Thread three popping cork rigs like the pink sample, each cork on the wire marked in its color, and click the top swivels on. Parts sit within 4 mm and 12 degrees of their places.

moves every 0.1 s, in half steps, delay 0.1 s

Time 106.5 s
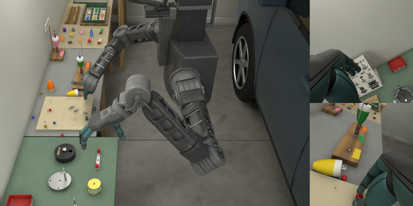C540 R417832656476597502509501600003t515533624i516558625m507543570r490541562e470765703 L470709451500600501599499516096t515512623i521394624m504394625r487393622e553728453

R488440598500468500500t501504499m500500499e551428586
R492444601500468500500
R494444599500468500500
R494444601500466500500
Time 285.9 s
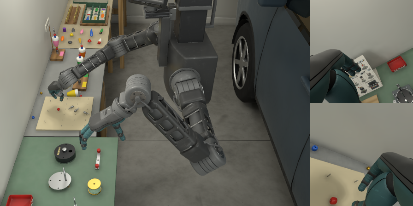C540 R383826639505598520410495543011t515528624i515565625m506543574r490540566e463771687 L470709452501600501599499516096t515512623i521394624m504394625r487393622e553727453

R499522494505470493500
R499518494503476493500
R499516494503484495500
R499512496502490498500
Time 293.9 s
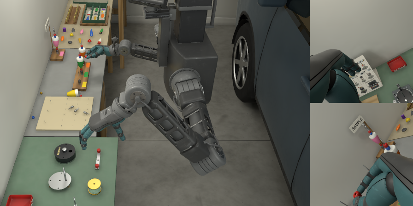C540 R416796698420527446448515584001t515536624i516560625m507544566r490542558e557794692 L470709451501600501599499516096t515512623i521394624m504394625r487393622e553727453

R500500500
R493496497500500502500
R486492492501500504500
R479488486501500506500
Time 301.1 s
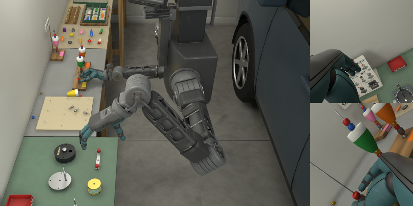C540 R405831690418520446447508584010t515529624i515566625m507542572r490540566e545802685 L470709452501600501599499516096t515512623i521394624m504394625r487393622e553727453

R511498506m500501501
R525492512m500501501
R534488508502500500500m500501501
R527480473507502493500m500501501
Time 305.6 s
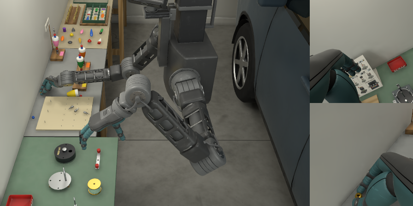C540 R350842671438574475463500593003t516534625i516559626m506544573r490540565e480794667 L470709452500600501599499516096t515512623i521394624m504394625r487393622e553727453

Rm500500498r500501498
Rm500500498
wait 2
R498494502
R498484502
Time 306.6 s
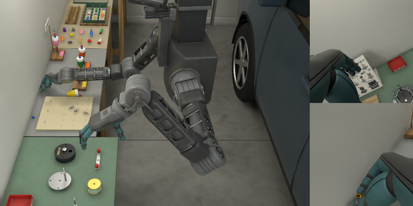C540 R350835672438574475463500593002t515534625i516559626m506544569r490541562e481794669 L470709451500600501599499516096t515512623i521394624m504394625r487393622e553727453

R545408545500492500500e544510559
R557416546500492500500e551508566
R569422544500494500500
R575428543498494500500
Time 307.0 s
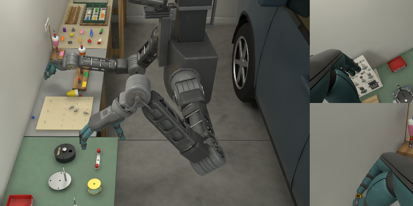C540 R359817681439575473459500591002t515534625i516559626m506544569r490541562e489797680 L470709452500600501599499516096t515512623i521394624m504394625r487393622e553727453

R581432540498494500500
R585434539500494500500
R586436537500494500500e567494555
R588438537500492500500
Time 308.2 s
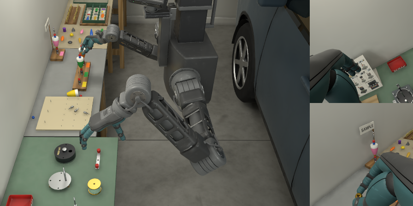C540 R412788697443574465448500585002t516534625i516559626m506544569r490541562e533796701 L471709452500600501599499516096t515512623i521394624m504394625r487393622e553727453

R488502492
hold
hold
hold
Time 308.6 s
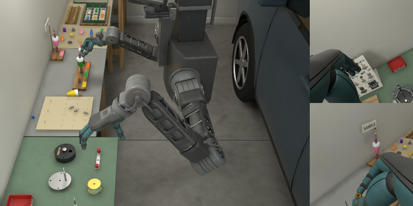C540 R411790695443574465447500585002t516534625i516559626m506544569r490541562e533796700 L470709452500600501599499516096t515512623i521394624m504394625r487393622e553727453

R493500497t500505498
R488500492
R481502485
R476504482
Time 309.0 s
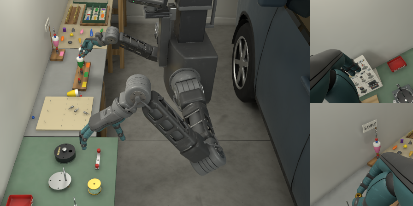C540 R410790694443574465447500585002t516534624i516559626m506544569r490541562e532796700 L470709452501600501599499516096t515512623i521394624m504394625r487393622e553727453

R474508482
R477510484
R486510490
R493510495
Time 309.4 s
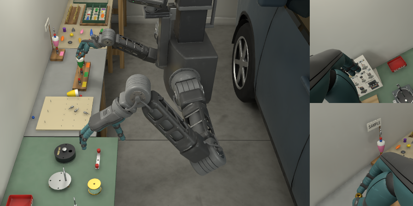C540 R405791691443574465447500585002t516534624i516559626m506544569r490541562e527797699 L470709452501600501599499516096t515512623i521394624m504394625r487393622e553727453

R498510498
R500512500
R500514500
R500516500t499504499i501495498
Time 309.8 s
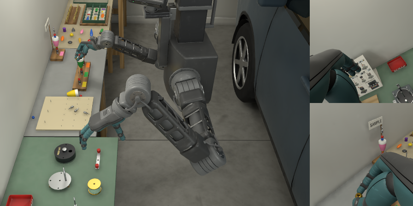C540 R404793690443574465447500585002t516534624i516559626m506544569r490541562e527798698 L470709452501600501599499516096t515512623i521394624m504394625r487393622e553727453

hold
R502504500
Re501498506
hold
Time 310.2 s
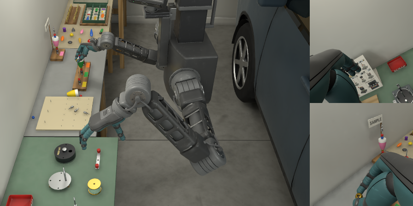C540 R404795690443574465447500585002t515534624i516558625m506544569r490541562e528798697 L470709452500600501599499516096t515512623i521394624m504394625r487393622e553727453

hold
hold
hold
hold
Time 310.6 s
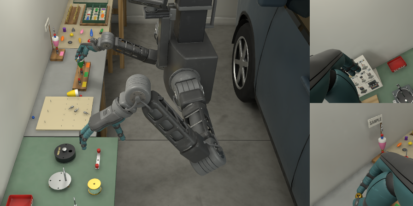C540 R404795690443574465447500585002t515534624i516558625m506544569r490541562e528798698 L470709452500600501599499516096t515512623i521394624m504394625r487393622e553727453

R502500500
hold
hold
R502514500
R502530500t501505499
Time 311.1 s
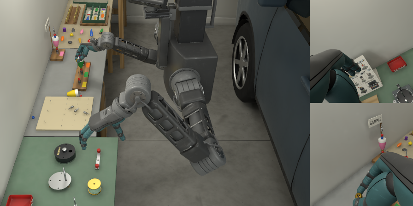C540 R404795690443574465447500585002t515534624i516559626m506544569r490541562e528798698 L470709452500600501599499516096t515512623i521394624m504394625r487393622e553727453

R502560500
R502584500e529508480
R502598500e531508478
R502594500e524508477
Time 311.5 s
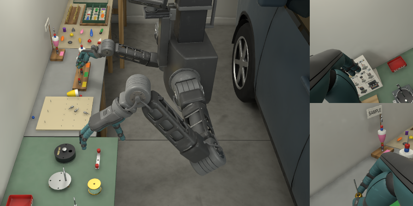C540 R404809690443574465447500585002t516535625i516559626m506544569r490541562e532799695 L470709451500600501599499516096t515512623i521394624m504394625r487393622e553727453

R502578500e517508481
R502558500e512506486
R502538500
R502522500
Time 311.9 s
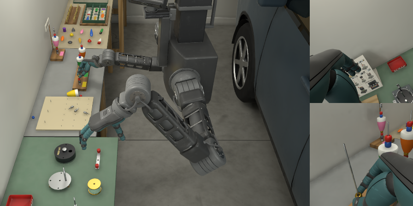C540 R404823690443574465447500585002t516535624i516559626m506544569r490541562e536801691 L470709452500600501599499516096t515512623i521394624m504394625r487393622e553727453

R502510500
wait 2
Rt499502499i500497499
Rt499500500i500499500
Rt500498500i500502500
Rt500496500i500504500
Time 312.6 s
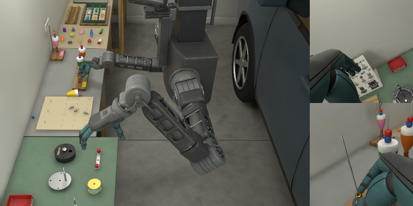C540 R404825690443574465447500585002t516535624i516560626m506544569r490541562e536801690 L470709452500600501599499516096t515512623i521394624m504394625r487393622e553727453

Rt500494500i499506500m500500501r500500501
Ri499505500m500500502r500499503
Ri499502500m500500502r500499503
Rm500500502r500499503
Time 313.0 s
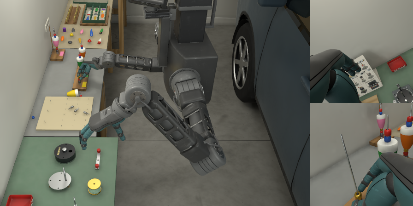C540 R404825690443574465447500585010t516529625i515565626m506544570r490541563e536801690 L470709452501600501599499516096t515512623i521394624m504394625r487393622e553727453

Rm500500502
Rm500500502
Rm500500502
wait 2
R505500503t499489500i500511500
R511496506t499477500i500522500
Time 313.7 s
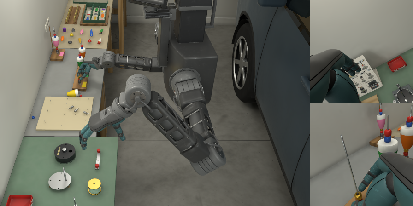C540 R404825690443574465447500585012t515528625i515566626m507544574r490540566e536801690 L470709452501600501599499516096t515512623i521394624m504394625r487393622e553727453

R523488512502496498500t500475500i500525500
R533480514506490497500
R543462512511480496500i500507499
R550448507517472493500
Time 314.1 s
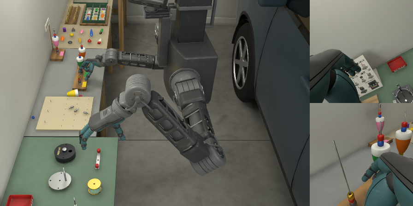C540 R410822692446576464443498582051t515502625i515592626m507544574r490540566e540799694 L470709452500600501599499516096t515512623i521394624m504394625r487393622e553727453

R549438501521468490500e536432585
R546434496521466490500
R538430487519466490500
R529430480519466490500
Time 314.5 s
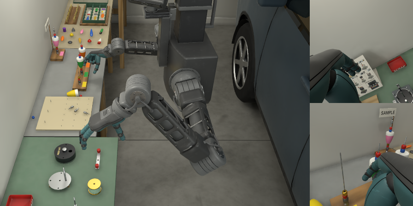C540 R420810692459584465426491566053t515501625i515593625m507544574r490540566e547786709 L470709452500600501599499516096t515512623i521394624m504394625r487393622e553727453

R507432470519466492500
R486438460519466492500
R463450452519466490500e414444561
R446466449521468490500e391434559
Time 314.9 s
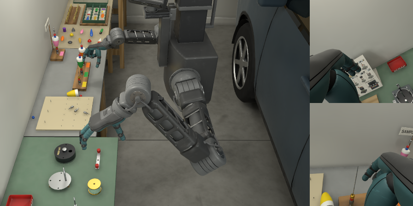C540 R422797685472591469411488545053t515501625i515593625m507544574r490540566e543774721 L470709452501600501599499516096t515512623i521394624m504394625r487393622e553727453

R435490455521468492500e385428550
R435514459519468492500
R442538470519466490500
R446552484519468490500e425472502
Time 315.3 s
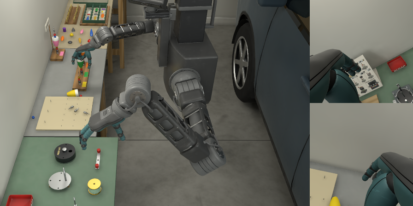C540 R409796676485596478403489521053t515501625i515593625m507544574r490540566e520760732 L470709452501600501599499516096t515512623i521394624m504394625r487393622e553727453

R454566492519468492500e444518482
R459574489519466492500
R464576490519466492500
R466572492519468492500
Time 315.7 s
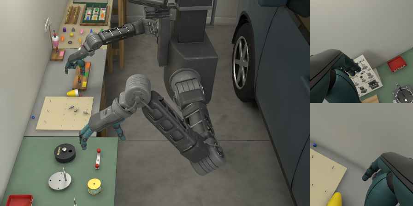C540 R400810675495599490400495496053t515501625i515593625m507544574r490540566e506760729 L470709451501600501599499516096t515512623i521394624m504394625r487393622e553727453

R474566491515474493500
R482556489511482496500
R490540490506490499500
R497528492
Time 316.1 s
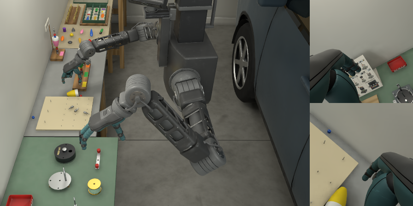C540 R395823673500600500402500479053t515501625i515593625m507544574r490540566e499768723 L470709451501600501599499516096t515512623i521394624m504394625r487393622e553727453

hold
hold
R500500500500500500500
R500500500
R500502500
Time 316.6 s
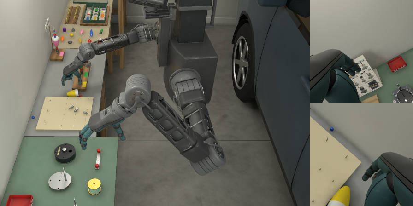C540 R395826672500600500402500479053t515501625i515593625m507544574r490540566e499770721 L470709452501600501599499516096t515512623i521394624m504394625r487393622e553727453

R500512498500502500500
R499528494500506500500
R500548488500510500500
R501560486500514500500
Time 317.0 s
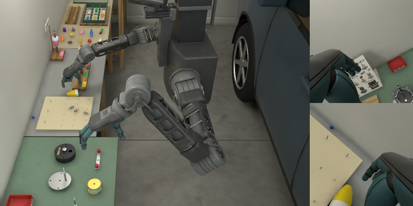C540 R395829672500600500402500481053t515501625i515593625m507544574r490540566e498771720 L470709452500600501599499516096t515512623i521394624m504394625r487393622e553727453

R502554489500512500500
R501538494500508500500
R500520498502506500500
R500512498
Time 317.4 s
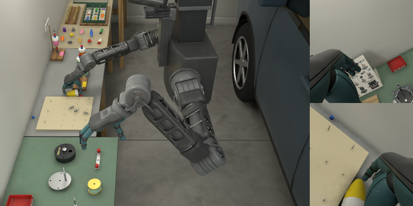C540 R395839670500600500401500489053t515501625i515593625m507544574r490540566e499778715 L470709452501600501599499516096t515512623i521394624m504394625r487393622e553727453

R500506500
R500502500
hold
hold
Rt500504500i500495500
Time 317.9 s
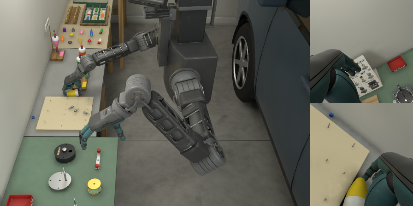C540 R395840670501600501401501490053t515501625i515593625m507544574r490540566e499779715 L470709452501600501599499516096t515512623i521394624m504394625r487393622e553727453

hold
Rt500504500i500495500
Rt500504500i500495500
Rt500504500i500495500
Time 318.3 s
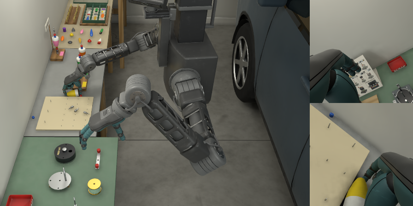C540 R395840670501600501401501490046t515505625i515587625m507544574r490540566e499779715 L470709452501600501599499516096t515512623i521394624m504394625r487393622e553727453

Rt500504500i500495500
Rt500499500i500499500
Rt500504500i501495500m500500499r500500499
Rt500507500i501493500m500500497r500500497
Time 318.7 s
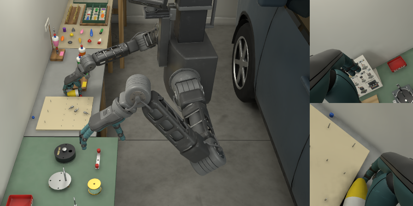C540 R395840670501600501401501490043t515506625i515584625m507544574r490540566e499779715 L470709452501600501599499516096t515512623i521394624m504394625r487393622e553727453

hold
Rt500508500i500493500m500500497r500500497
Rm500500497r500500497
Rm500500497
